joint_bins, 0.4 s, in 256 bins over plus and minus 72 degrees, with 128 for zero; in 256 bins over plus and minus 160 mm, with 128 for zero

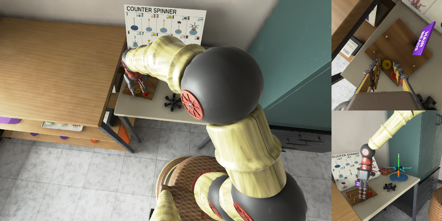R joints -49 7 36 88 0 37 0, 429 464 38, 13 15 -98, 76 -65 0, 40. Torso joints 2. Base. Camera 34 211 731, 41 10 -91, 24 -97 0

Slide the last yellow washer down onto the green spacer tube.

128 128 128 128 128 128 128 0 128 128 128 128
